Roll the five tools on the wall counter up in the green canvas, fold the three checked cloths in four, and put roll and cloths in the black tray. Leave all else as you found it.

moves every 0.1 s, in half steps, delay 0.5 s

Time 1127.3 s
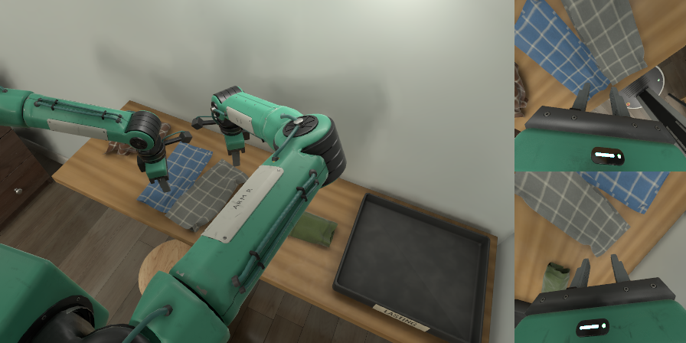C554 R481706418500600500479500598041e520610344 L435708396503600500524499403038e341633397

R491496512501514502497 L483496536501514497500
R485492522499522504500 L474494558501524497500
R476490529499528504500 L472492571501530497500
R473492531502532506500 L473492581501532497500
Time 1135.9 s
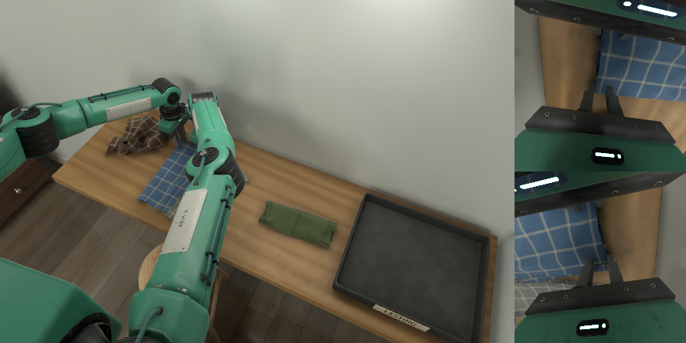C554 R454731443491600499544505590027e478645358 L433732454505600493456496410023e368652393

R499504490500500500493 L495504493500500500494
R501506491 L497506492
R502506493
L499502496
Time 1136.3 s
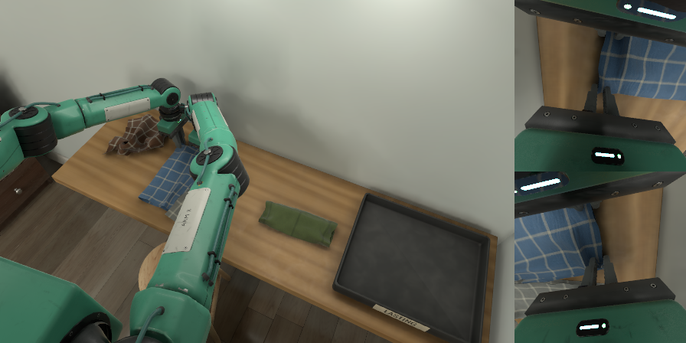C554 R454731443492600499544504590014e480644358 L433732453505600493456496410012e366652394

hold
hold
hold
R502498493502498499500 L499494496
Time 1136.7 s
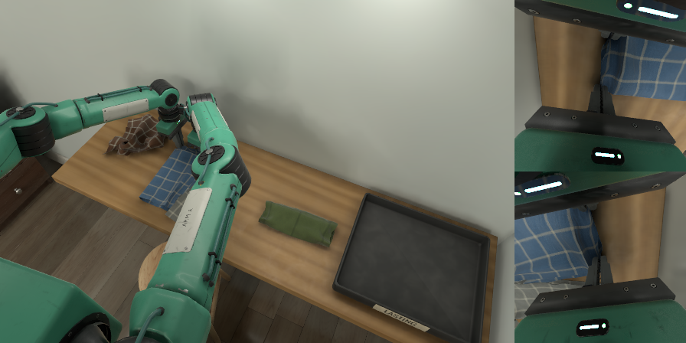C554 R453731442491600499544504590004e481644357 L433732452505600493456496410003e365652394

R502488493504494501500 L498482494502500499500
R502476493506492500495 L499468492505500496500
R499462492507490502500 L499458490505500496500
R496458489509488501500 L495456487504500494500e470476511
R495458487513484500500 L495456485506500494500
R495462485513480500500 L494460483508500493500
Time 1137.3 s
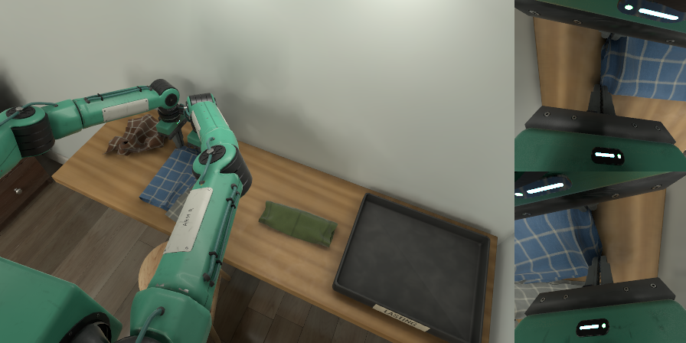C554 R453731442491600500544504590004e482643357 L433732452505600493456496410002e364652394

R496462482513480500500 L493462481508502493500
R493466481513482500500 L491466480506502494500
R493470479513484500500 L491470480504500494500
R494478483508486499500 L494478483504500494500
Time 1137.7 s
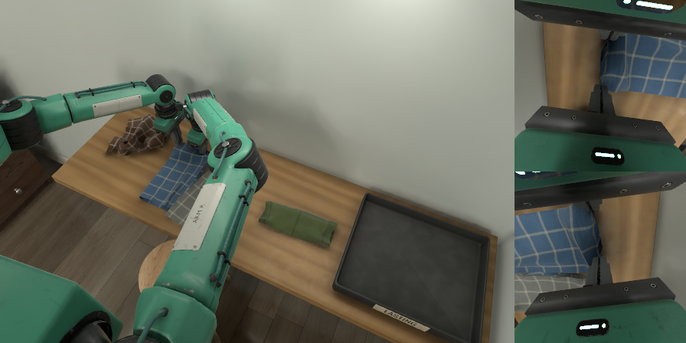C554 R453725441490599504537499593003e491637356 L433725451508600496456500410002e356648397

R497484486504490501500 L496484489
R497492492 L497492492
hold
R501498497502500499500
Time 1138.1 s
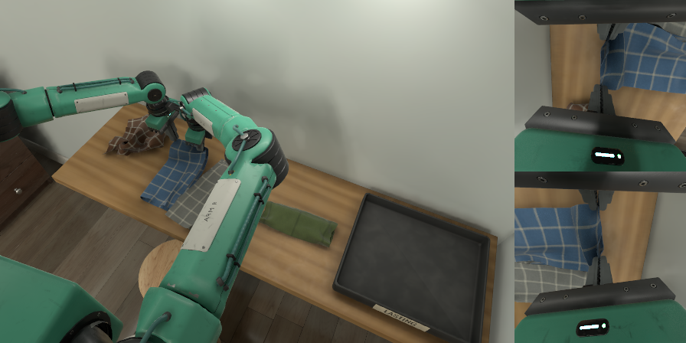C554 R451717437489598514523489597003e502627354 L431717447513599502456508411002e344643398

hold
hold
hold
hold
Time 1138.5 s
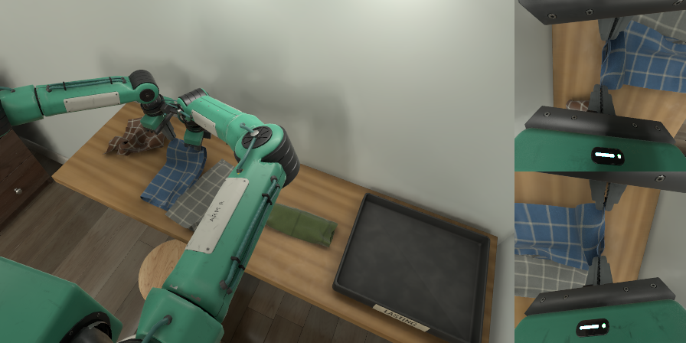C554 R451714435488598516517486597003e504625353 L430714445516599504456510411002e341643398

R502498499
hold
R500500500
hold
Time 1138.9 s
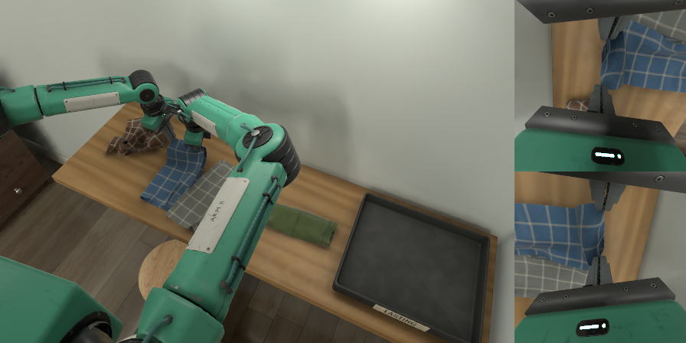C554 R451714435488598517518485597003e504625353 L430715445515599504456510411002e341643398

hold
hold
hold
R497490491504496499500 L497490491504500499500
R493482481508494499500 L493484481505500496500
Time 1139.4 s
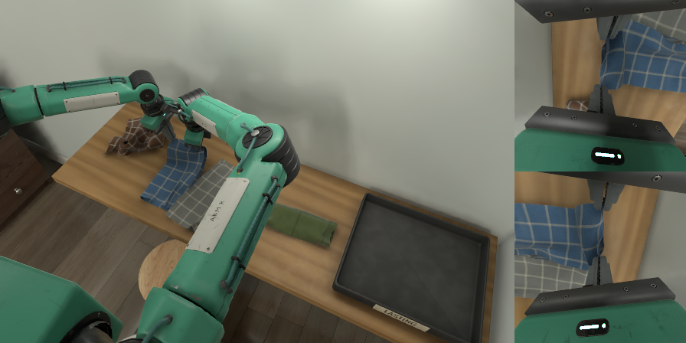C554 R451714436488598517518485597003e504625353 L430715445515599504456510411002e341643398

R488474470512490498500 L489476470508500493500
R485472463515488499500 L487472462509500490500
R482476462516486498500 L485474458509502488500
R482482462516486498500 L485482458509502488500e453496493
R482488460516486498500 L485490458509500490500e457498492
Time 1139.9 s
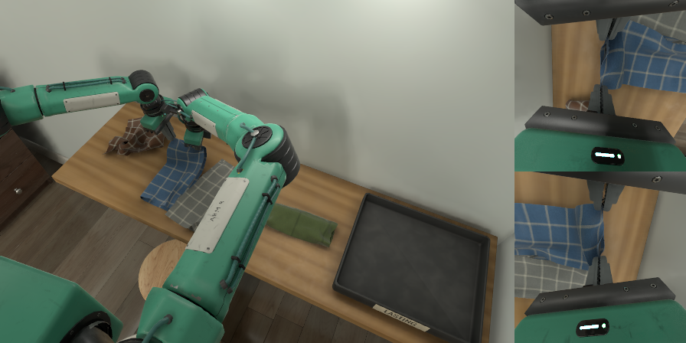C554 R451714436489598517517485597003e504625353 L430714445516599504456511411002e340642398

R481492458516484498500 L483494457511500490500e459500491
R481496458516486497500 L482498455511502490500
R480500456516486497500e516498490 L482500455511502490500
R478502457516486497500e520520491 L482502455511502490500
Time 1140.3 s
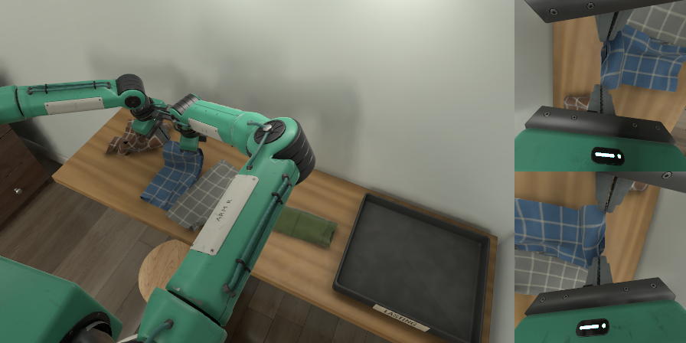C554 R448709429488596526509474596003e510618349 L427709438522597511457519412002e330641397

R481504458514486497500e526538489 L483502457511502490500
R484504459514488497500e529546486 L485504457511502490500
R484508461514490497500e523550488 L485508457510502492500
R484514461513492495500e521556488 L485514457510502492500
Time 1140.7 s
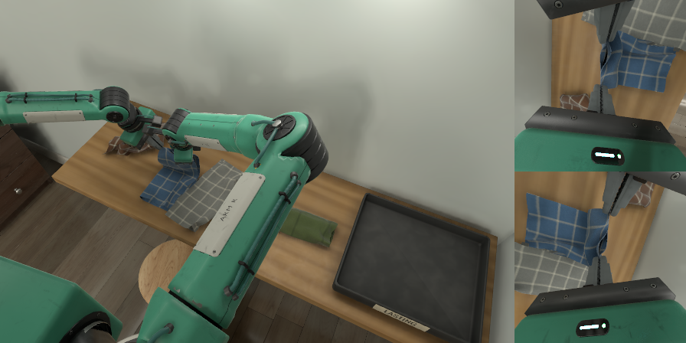C554 R443708420486592538497462592003e515612346 L423708428530593519458531415002e316641394

R482518462513492493500e517562488 L484518461510500492500e483516489
R482526462511492494500e514572486 L484526461510500492500e475526483
R484526465511494496500e510572486 L487524464510502492500
R486532467511494496500e507572485 L487532464511502494500
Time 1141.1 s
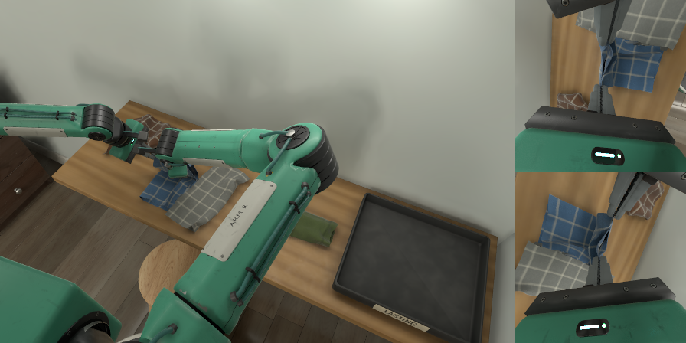C554 R440708412484588545488454588003e519617344 L420709421537590525460540418002e310642392

R488534470509494495500e505574483 L489532470511500494500
R489534474507496495500e502572482 L489534474507500495500
R491536475505498496500e500568481 L490536476506500498500
R493536479505498496500e500570477 L492536477506500498500
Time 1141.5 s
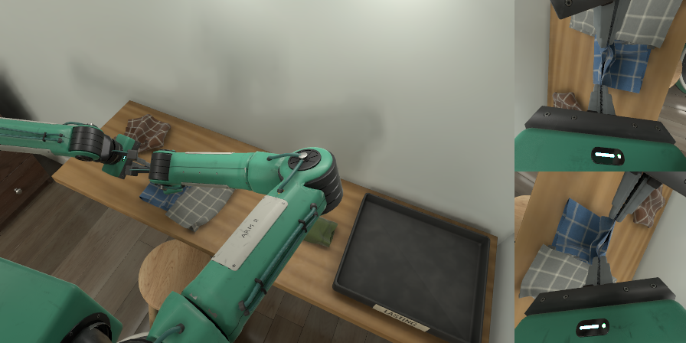C554 R436712405485585551481447582003e523630341 L417713413542585532462548421002e303646388

R494532483503498497500e498564477 L495534480506500498500
R495524487503498497500e498550482 L496526489506500498500
R497516492e497534486 L497518492
R498510494e499518492
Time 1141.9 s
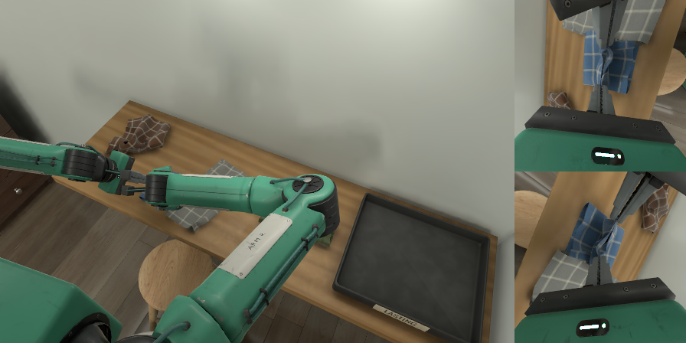C554 R433719399485582556477442578003e525645338 L414720407545581537463555425002e299653384

Re499506498
hold
hold
hold
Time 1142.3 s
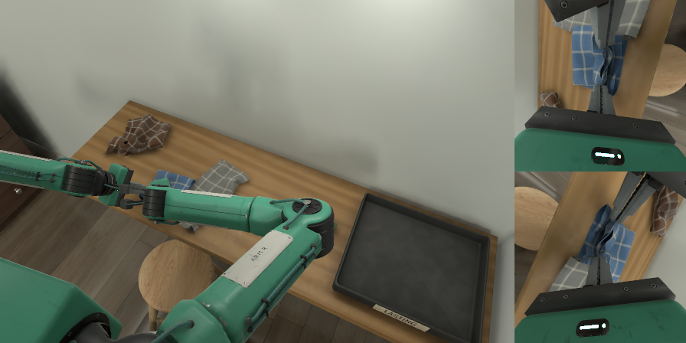C554 R432726396487581558474441577003e524658333 L413727403546579540464558427002e298658381

R501498497
L499500498
hold
hold
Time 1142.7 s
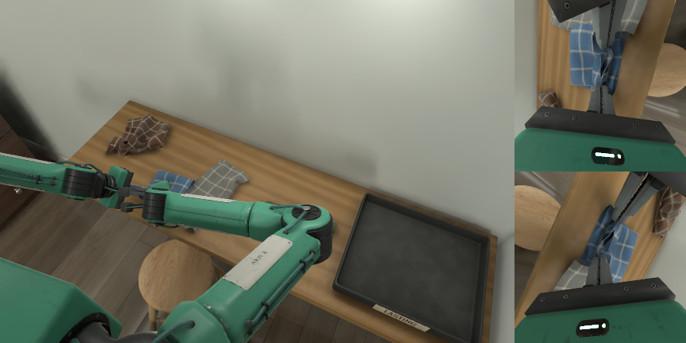C554 R432727395487580558474441576003e524660332 L413728403547579540464558427002e298659381

hold
R501498497501504502500e500512494 L499498498502498499500
R501498497499508504500e499528485 L496498499504498499500
R503498497500514506500e497540480 L492498501506496498500
R503498497501520508500 L491496503506496498500
R503498497503520509500e494534483 L491496503506496498500
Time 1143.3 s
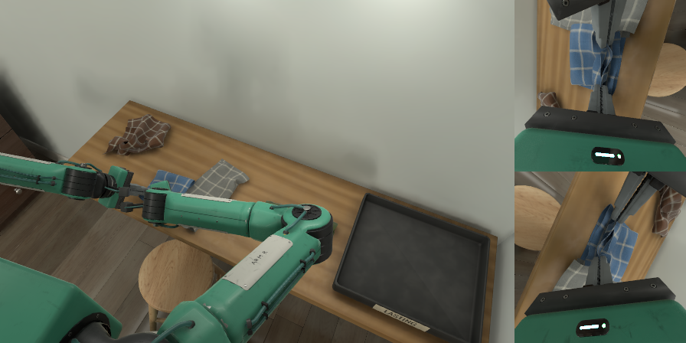C554 R432727395487580558474441576003e524660332 L413728403547579540464558427002e298659381

R501498497503518508500e493536481 L492498501506496498500
R503500497502514506500 L494500500504496499500
R503500497501510504500e495526485 L496498501
R503498497 L496498501502498499500
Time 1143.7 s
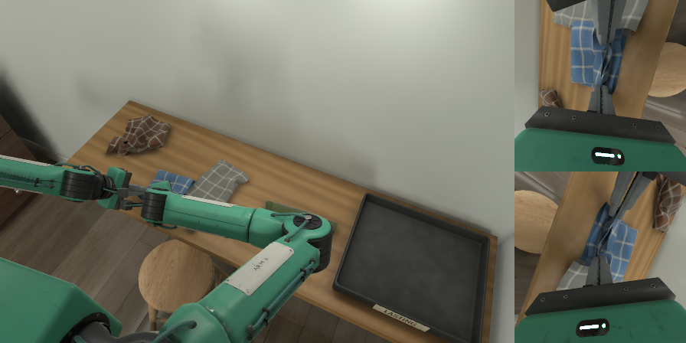C554 R432727395488580559482440578003e524665330 L411728403547577543466561428002e297660380

hold
hold
hold
R502500495 L499498496
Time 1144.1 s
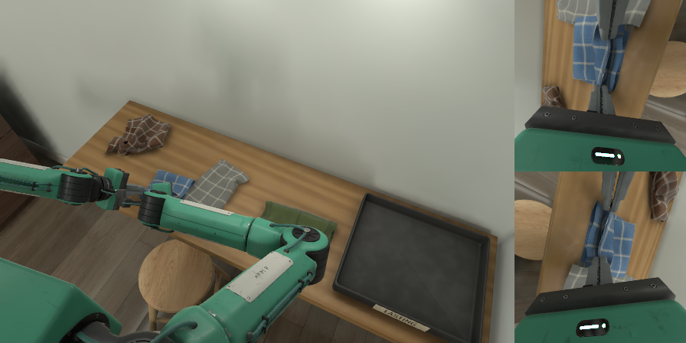C554 R432727395491579561495438579003e523672326 L410728404547575547469563429002e295661379

R501500491499500498500 L497498492
R497498486 L496498489
R495498485499498496500 L495498487
R492498484 L497498486
R493498486501496497500 L497498486
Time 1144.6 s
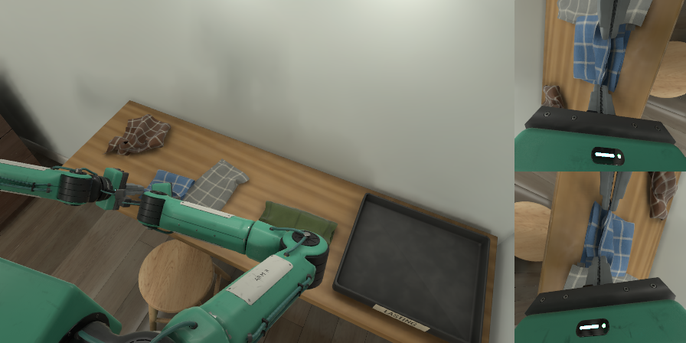C554 R432727395491579561496438579003e522674325 L410728404547575547470564429003e295661378

R496500489 L499498490
R497500492 L499498492
hold
hold
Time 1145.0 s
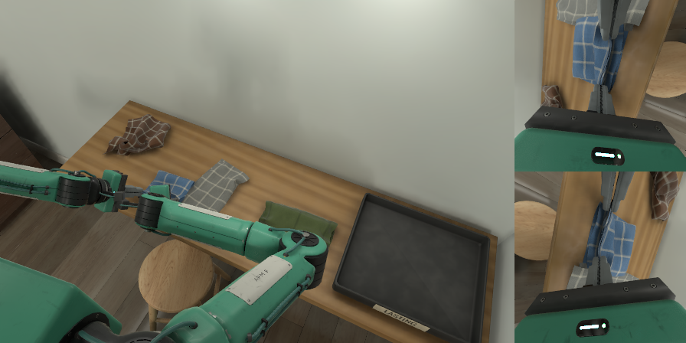C554 R431727393492579561494439579003e522674325 L409728402547575547470564429002e294661378

R501498497
hold
R501498497500500500510 L501498497500500500506
R501496497500500500506 L502496499
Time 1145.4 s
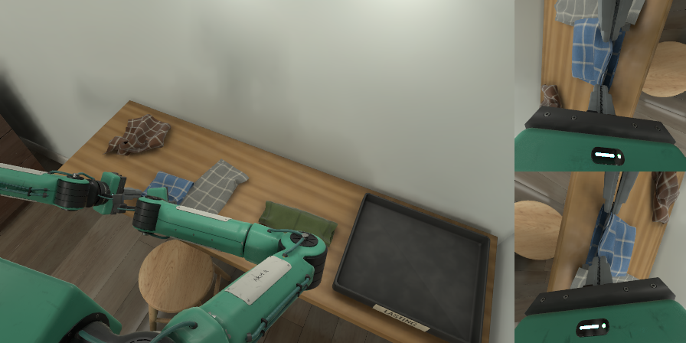C554 R430727391491579561493438578003e522675325 L409728400546575548469564429002e294662377

R500494500500500500505 L500494500500500500506
R501494502 L503492501
R501494502500500500509 L503494501500500500507
R501494502 L503494501
R501492502 L502494499
hold
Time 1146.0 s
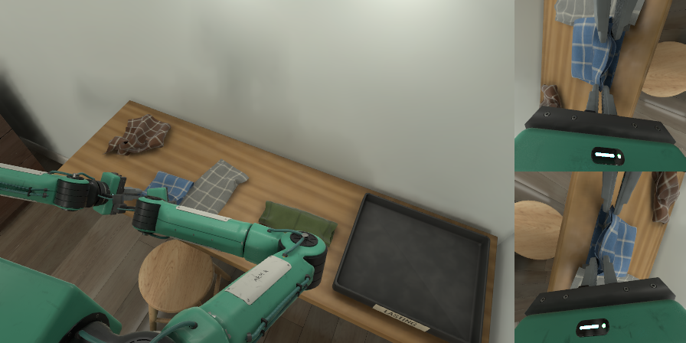C554 R430727391491579561493438579013e522675325 L409728400546575547470564429007e294662377

hold
hold
R498490488500500500503 L492488490500500500503
R498478477500500500507 L485478480500500500506
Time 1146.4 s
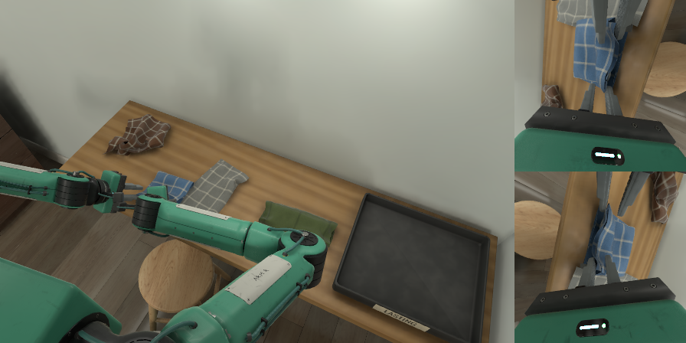C554 R430726392491579561493439579020e522674325 L409727401546575547470564429020e294661378

R500466470 L481466475501500502500
R506460470498502501500e515482501 L483460476499500503500
R515460476492504501500 L493460486494502506500
R526462484485504501503 L502464493489502510504
